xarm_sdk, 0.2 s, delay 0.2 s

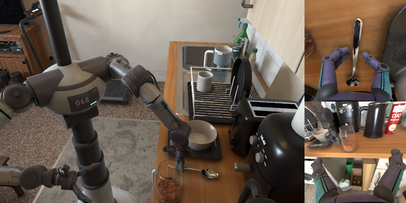R 359 -101 132, 61 77 -18, 79 -62 1, 83, tips 0 -64 87, 8 63 88, -8 63 88. L 418 206 12, 9 6 -99, -53 85 0, 24, tips 0 18 96, 8 -17 97, -8 -17 97. Camera 761 -213 698, -63 51 -59, 63 78 0
right.set_servo_cartesian([359.0, -101.5, 131.6, 178.0, -79.9, 53.9])
right.set_gripper_position(850)
right.move_thumb(0.0, -63.7, 87.2)
right.move_index(7.6, 63.1, 88.2)
right.move_middle(-7.6, 63.1, 88.2)
left.set_servo_cartesian([417.5, 206.1, 11.8, 179.9, 5.9, -148.2])
left.set_gripper_position(241)
left.move_thumb(0.0, 18.2, 95.6)
left.move_index(7.6, -16.7, 96.5)
left.move_middle(-7.6, -16.7, 96.7)

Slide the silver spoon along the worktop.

right.set_servo_cartesian([359.0, -101.4, 131.7, 178.0, -79.9, 53.9])
right.move_thumb(0.0, -63.0, 87.2)
right.move_index(7.6, 63.0, 88.3)
right.move_middle(-7.6, 63.0, 88.3)
left.set_servo_cartesian([417.5, 206.2, 11.7, 179.9, 6.0, -148.2])
left.set_gripper_position(110)
left.move_thumb(0.0, 11.5, 95.6)
left.move_index(7.6, -9.4, 96.6)
left.move_middle(-7.6, -8.6, 96.7)
